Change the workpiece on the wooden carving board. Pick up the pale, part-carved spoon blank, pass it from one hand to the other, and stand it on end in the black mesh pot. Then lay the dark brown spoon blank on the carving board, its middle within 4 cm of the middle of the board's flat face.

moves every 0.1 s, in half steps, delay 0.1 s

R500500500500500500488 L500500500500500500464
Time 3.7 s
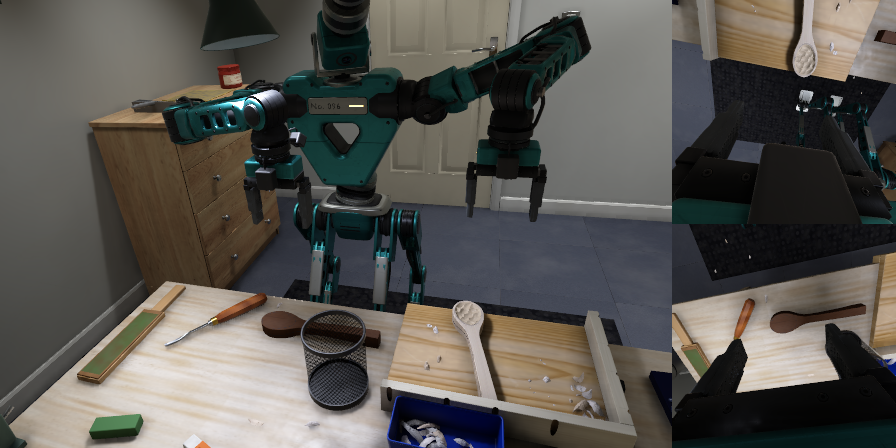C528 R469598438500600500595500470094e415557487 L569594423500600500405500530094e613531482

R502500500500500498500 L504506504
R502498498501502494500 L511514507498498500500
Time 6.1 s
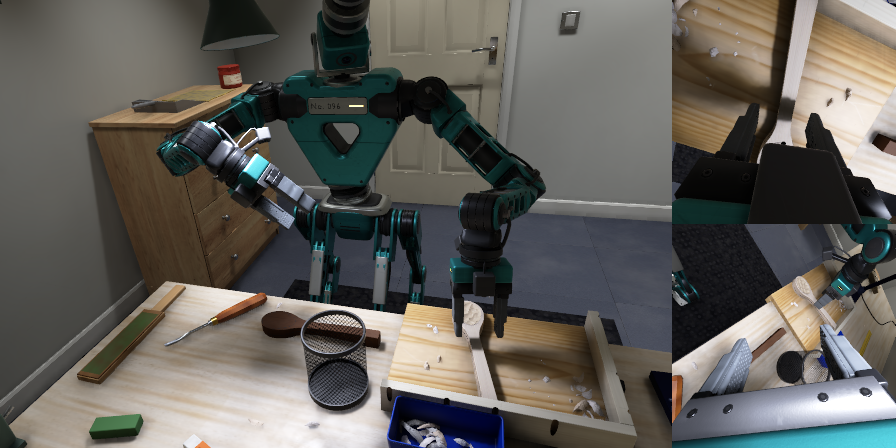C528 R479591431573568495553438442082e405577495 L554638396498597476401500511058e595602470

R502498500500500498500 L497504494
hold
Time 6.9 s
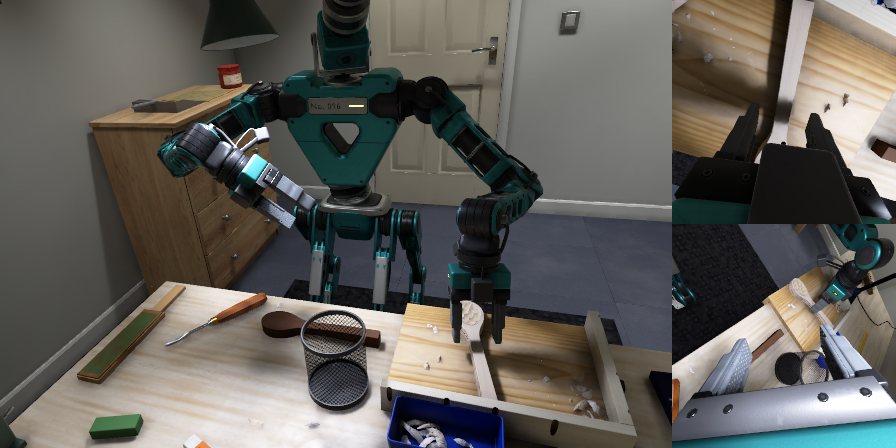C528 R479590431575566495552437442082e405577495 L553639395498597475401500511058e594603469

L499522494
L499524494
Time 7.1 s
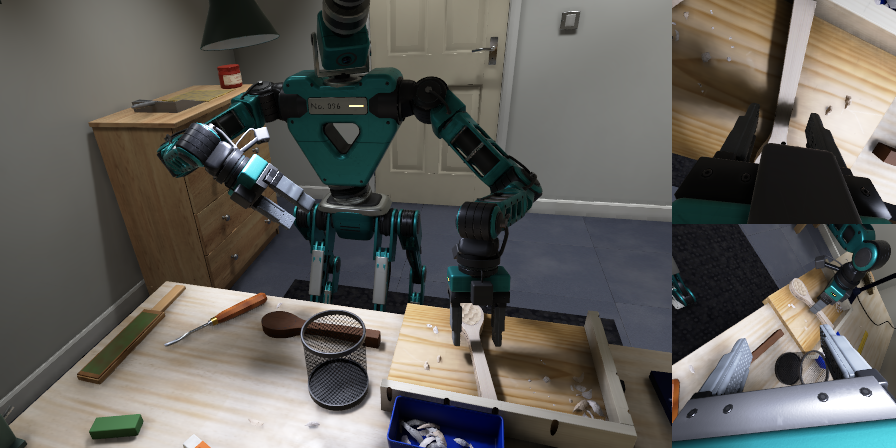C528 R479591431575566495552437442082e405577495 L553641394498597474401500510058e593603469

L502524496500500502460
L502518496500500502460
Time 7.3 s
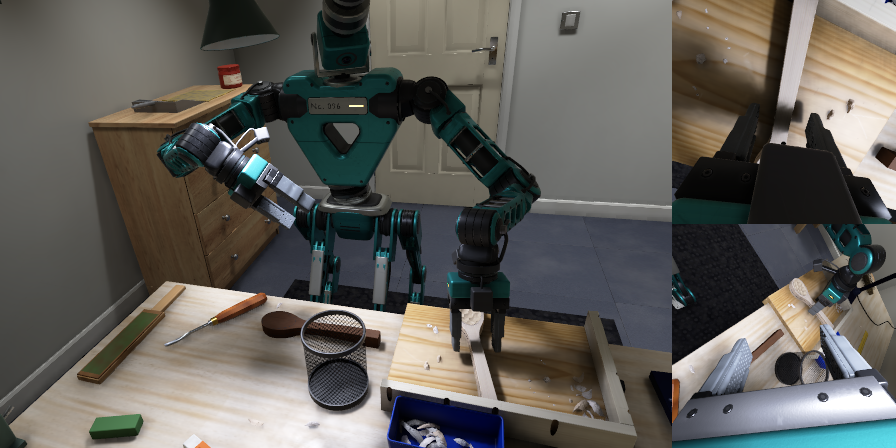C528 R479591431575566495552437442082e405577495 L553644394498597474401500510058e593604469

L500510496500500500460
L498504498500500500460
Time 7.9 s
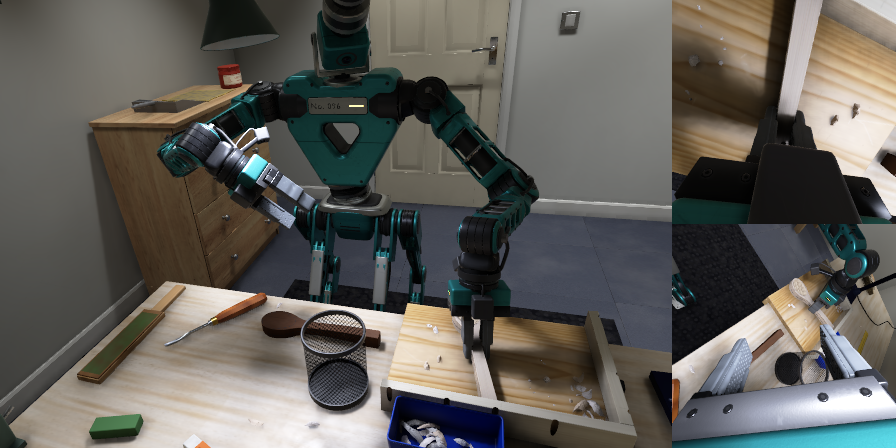C528 R479590431575566495552437442082e405577495 L553646393497597475401500510020e592605470

hold
hold
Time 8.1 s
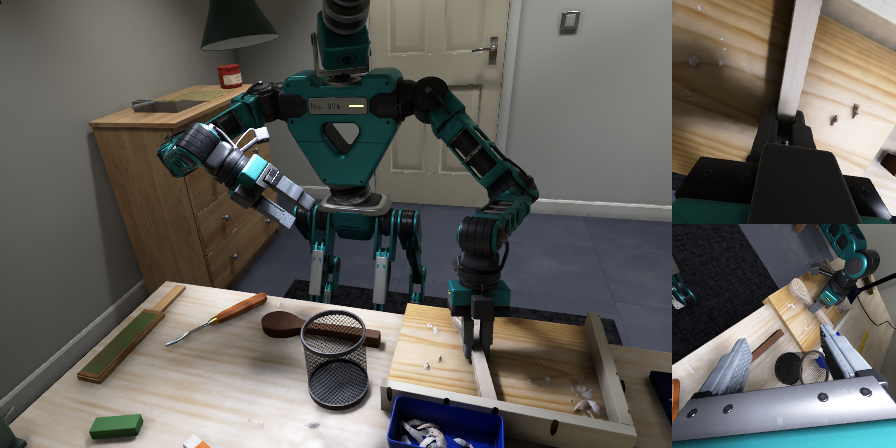C528 R479591431575566495552437442082e405577495 L553646393497597475401500510019e592605470

hold
R498500500502502498500 L498490502500498502500
R498498498501504494500 L496478504502496504500
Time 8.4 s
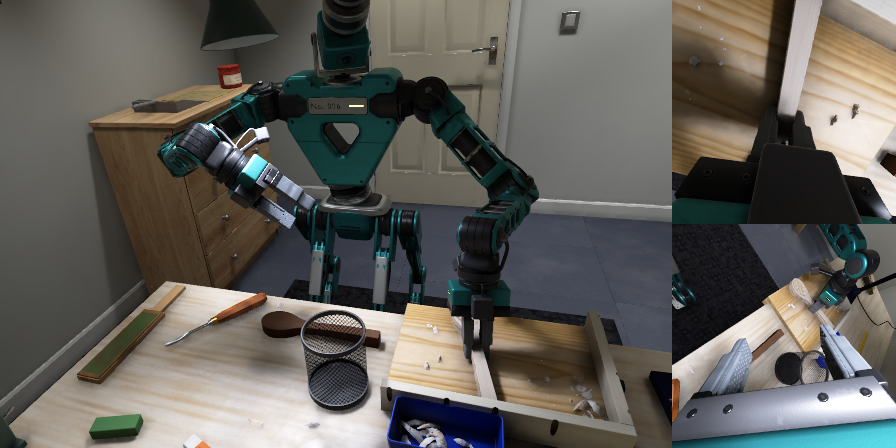C528 R479591431575566495552437442082e405577495 L553646393497597475401500510019e592605470

R496496496501504488500 L493464507505494508500
R492494497500506484500 L487452509507490513500
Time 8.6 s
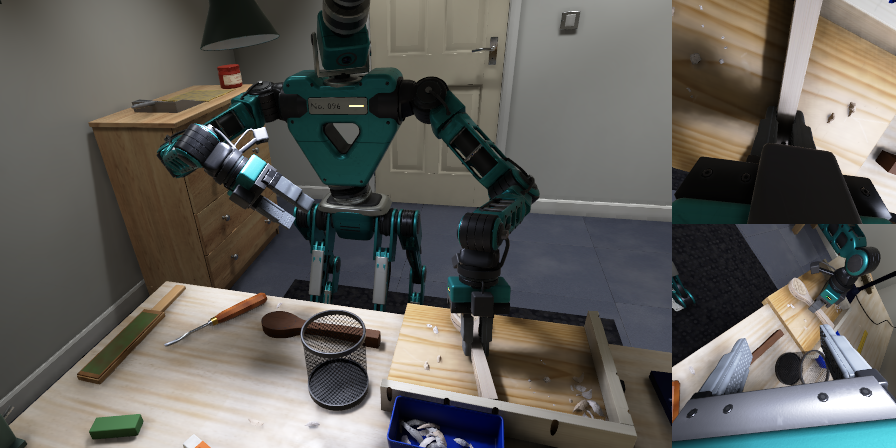C528 R479590431576565494550436441082e404578496 L553644393496597475400498509019e592604469

R489494495502508480500 L479444510512486521500
R491492493503510476500 L471440509515484525500
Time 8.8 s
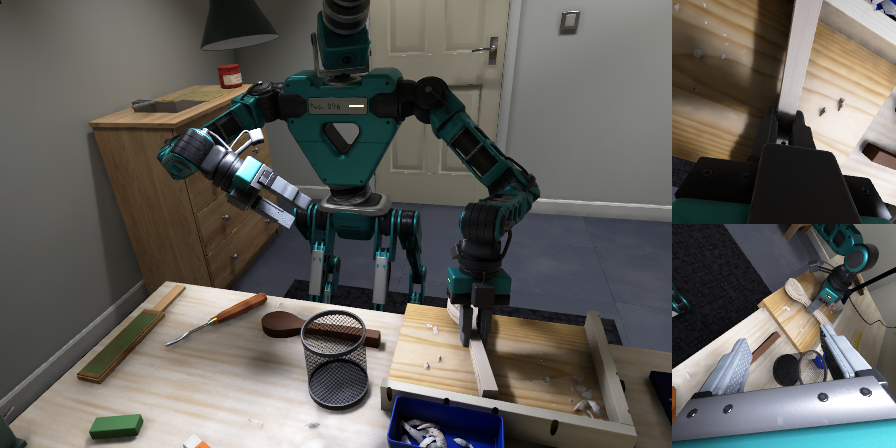C528 R478590430579560492545434440082e403580497 L552639394492597477400493505019e592603469

R493490491503510474500 L465442508515482525500
R497488488501508474500 L459444508515480527500
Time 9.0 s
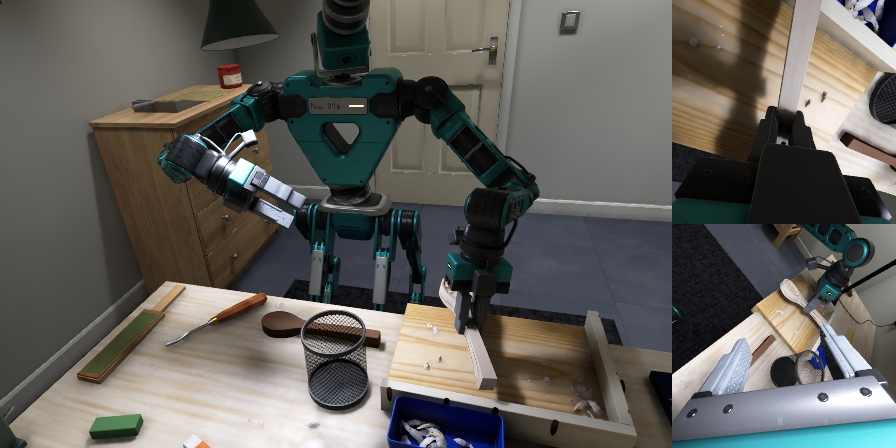C528 R477589430583555491538431438082e402583499 L549634395486597481401486500019e591602467

R501488488501508476500 L454448507515482527500
R505488487501510476500 L450452505515482527500
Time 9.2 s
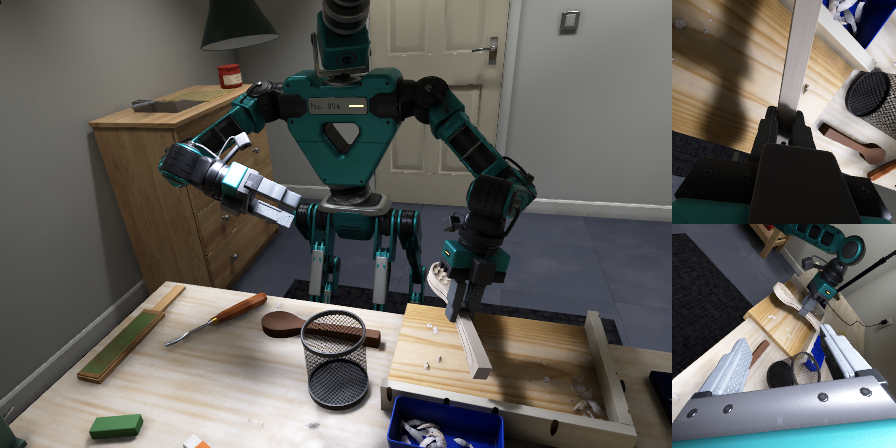C528 R477588428589544488527428436082e402586500 L544626396476596486404474490019e588602465

R509486487501510476500 L448452505513482527500e478492484
R513488489503510476500 L446454506513482527500e489488487
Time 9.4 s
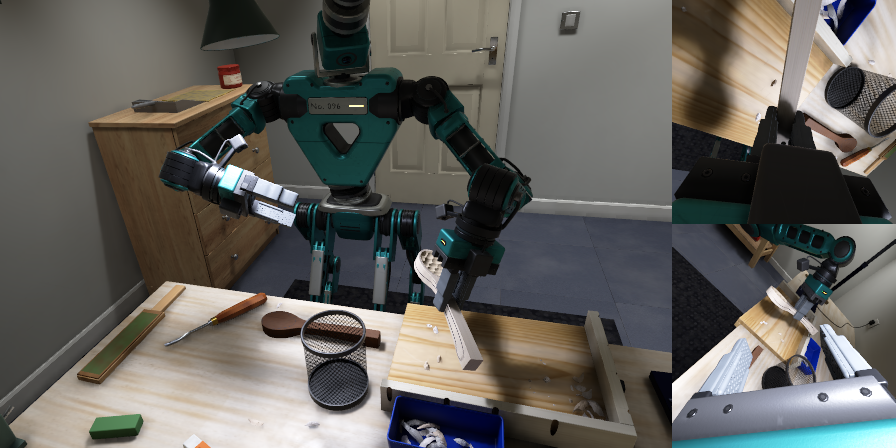C528 R477587427591538485520427435082e402589501 L540622397469594488407468484019e585601463

R515490488503510474500 L444456504515480527500e484490486
R513490489501510474500 L442458504515480527500e477498488
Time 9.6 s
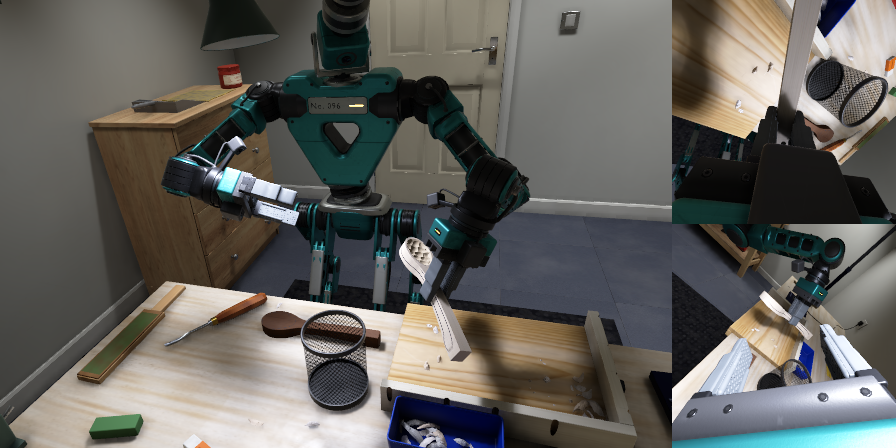C528 R479585426594527481508426433082e403592502 L533615398458590491414457474019e584600461

R513488491501510476500 L440458504515482527500
R513490493501508476500 L440460506515482527500
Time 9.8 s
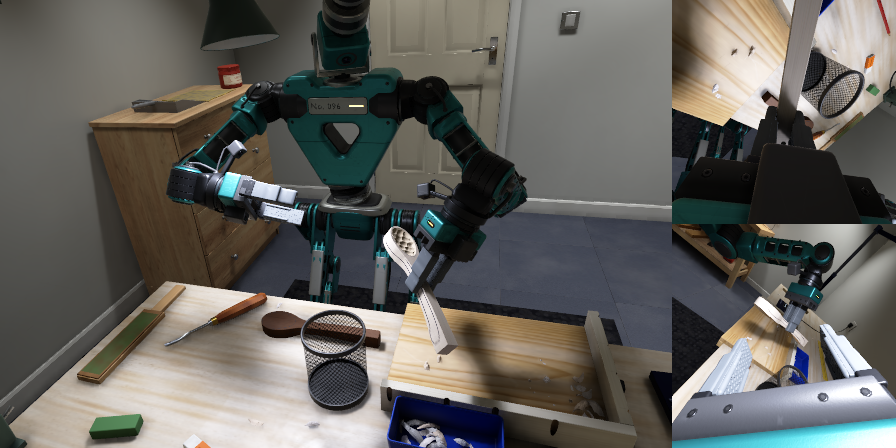C528 R480584424596518478498426433082e404596503 L526611398450586493421451464019e581600460

R513492491501508476500 L440462504515482527500
R513492491503510476500 L440460504513482527500
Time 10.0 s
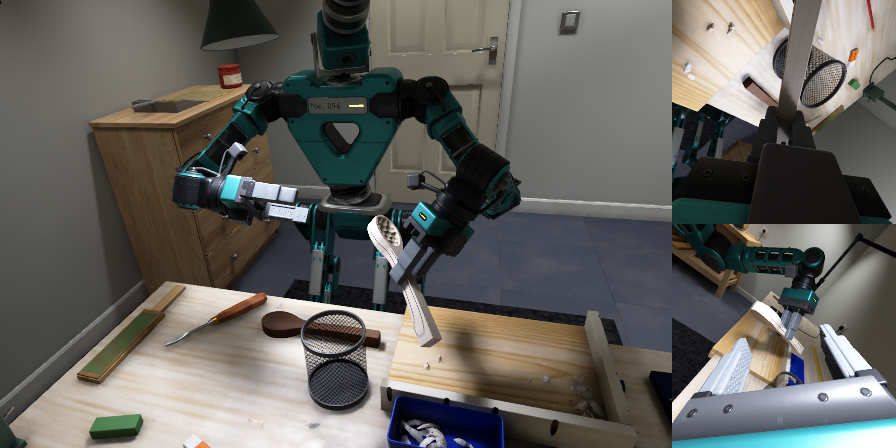C528 R481583424596511476492427432082e406599504 L521607398444582494427447458019e578600459

R513490493503510474500 L440462504513482527500
R513490493501510476500 L440464504513482527500
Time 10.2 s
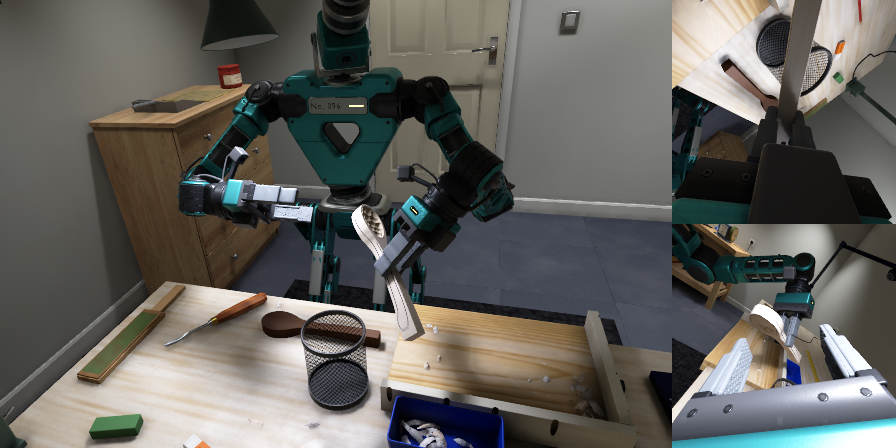C528 R483582422596500472480429432082e408602505 L513602399434575494438441448019e574601459

R511492491502508478500 L446468504513484525500
R509494493502506482500 L454472505510486521500
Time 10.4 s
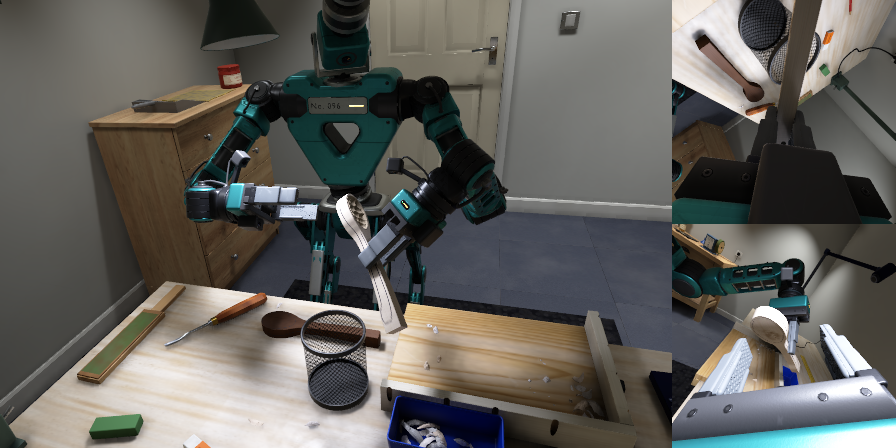C528 R484580422594492468471432432082e410606506 L506598399428569492448438441019e571603459

R508496495501506486500 L466480504507490513500
R504496498499504492500 L480488502505494508500
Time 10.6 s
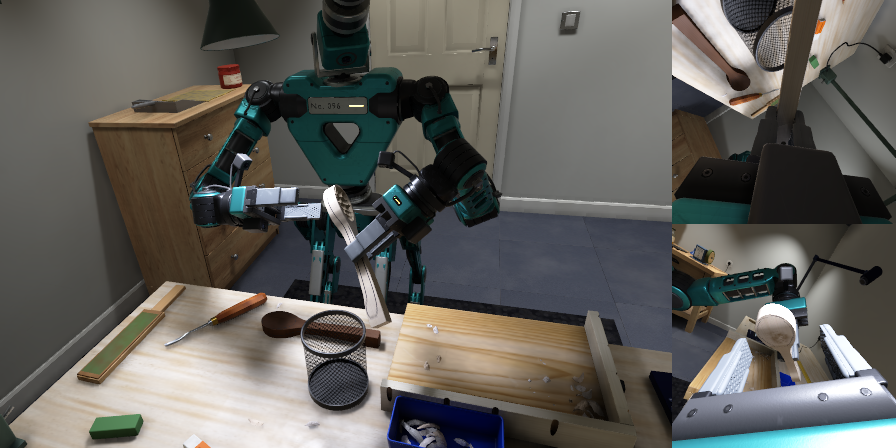C528 R485580421593485466464435433082e413609507 L501595400423563491456437436019e568604459

R502498500 L492494501503496506500
hold
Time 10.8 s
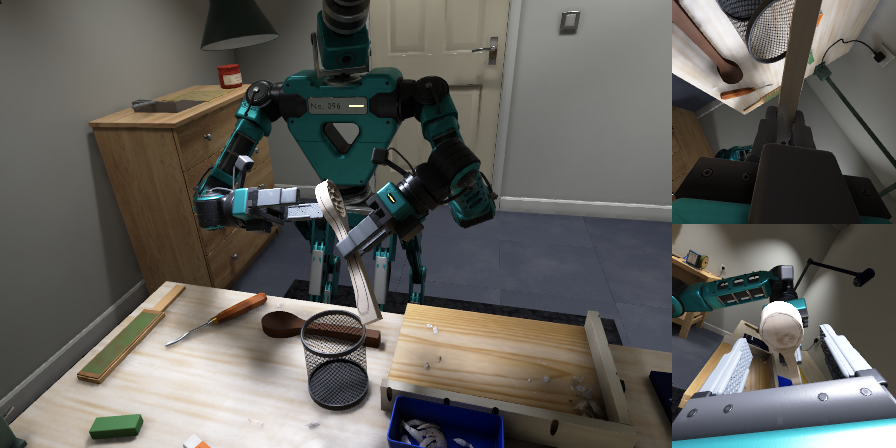C528 R486579420592482464461436433082e414610507 L498593400421561490460437434019e566604459

L500500500
hold
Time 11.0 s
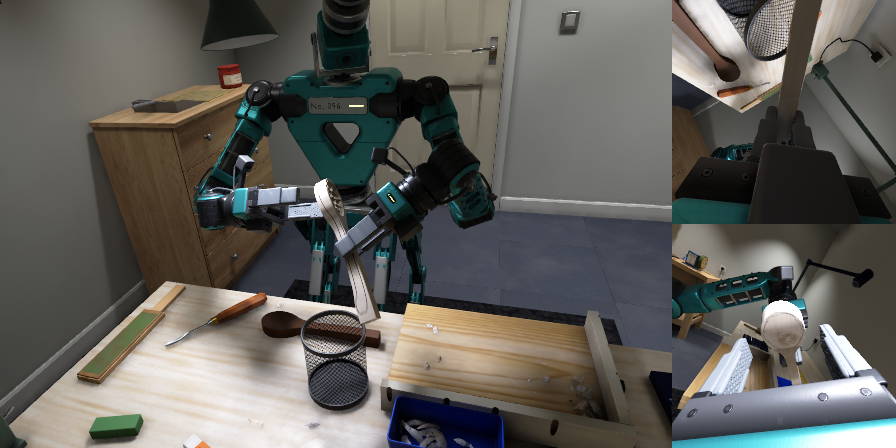C528 R486579421591481464461436433082e414610508 L498593400420559490461437433019e566605459

hold
R504498498
R510498495
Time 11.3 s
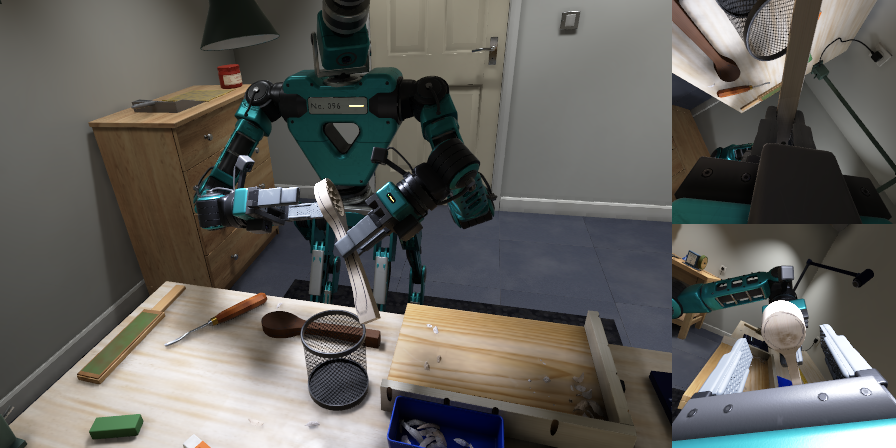C528 R486579421591481464461436433082e414610508 L498593400420559490461437433019e566605459

R519496492
R527494491
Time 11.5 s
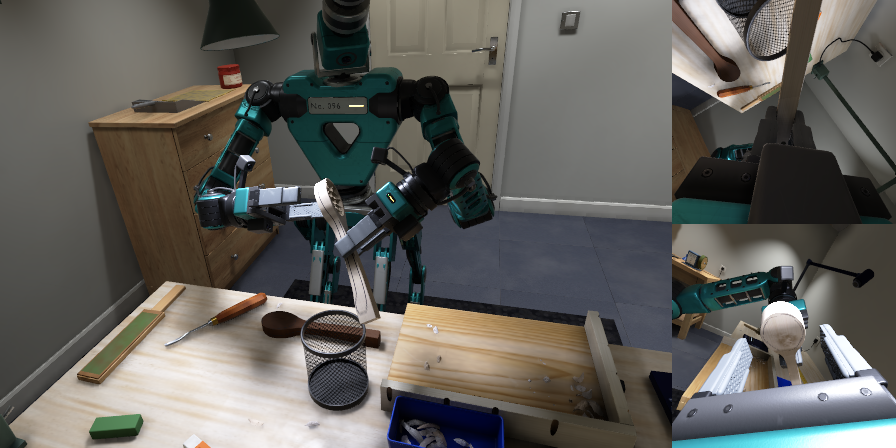C528 R487579420592481464461436433082e415610507 L498593400420560490461437433019e566605459

R533492489502500500500
R537490486
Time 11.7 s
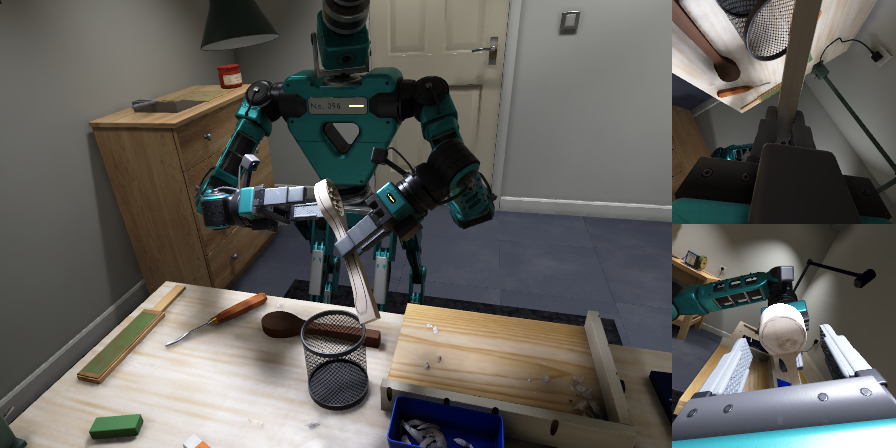C528 R490578419592481464461436433082e416610505 L498593400420560490461437433019e566605459

R533492487
R529494489500500500460
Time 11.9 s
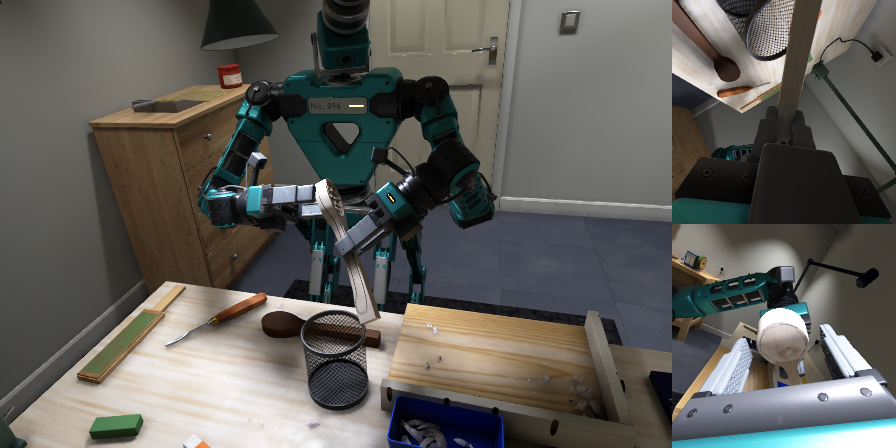C528 R493578418592482464461437433082e419609503 L498593400420560490461437433019e566605459

R521494492500500500460
R514496495500500500460
